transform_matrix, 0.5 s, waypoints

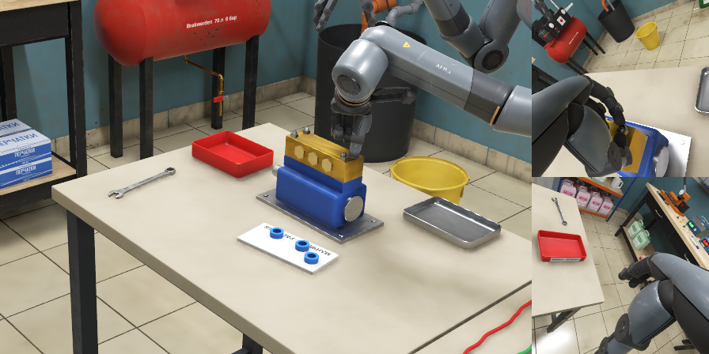R 481 -175 262, 0 0 -100, 100 0 0, 96, tips 17 -13 122, 29 106 123, 6 107 125, -18 107 121. L 480 253 142, -1 0 -100, -2 100 0, 2, tips 18 -32 107, 25 -57 108, 6 -44 74, -13 -40 66. Base. Camera 633 1745 787, 0 -90 -43, -100 -3 5
right matrix: 0.000 1.000 -0.001 0.481 1.000 0.000 0.000 -0.175 0.000 -0.001 -1.000 0.262; gripper: 0.096; thumb: 0.017 -0.013 0.122; index: 0.029 0.106 0.123; middle: 0.006 0.107 0.125; ring: -0.018 0.107 0.121
left matrix: -1.000 -0.021 -0.007 0.480 -0.021 1.000 0.001 0.253 0.007 0.001 -1.000 0.142; gripper: 0.002; thumb: 0.018 -0.032 0.107; index: 0.025 -0.057 0.108; middle: 0.006 -0.044 0.074; ring: -0.013 -0.040 0.066
base: 0.000 0.000 0.000

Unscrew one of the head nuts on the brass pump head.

right matrix: 0.000 1.000 -0.001 0.480 1.000 0.000 0.000 -0.175 0.000 -0.001 -1.000 0.263
left matrix: -0.592 -0.806 -0.008 0.479 -0.806 0.592 -0.003 0.257 0.007 0.005 -1.000 0.142; gripper: 0.000; thumb: 0.020 -0.049 0.099; index: 0.024 -0.041 0.098; middle: 0.006 -0.044 0.068; ring: -0.013 -0.040 0.060
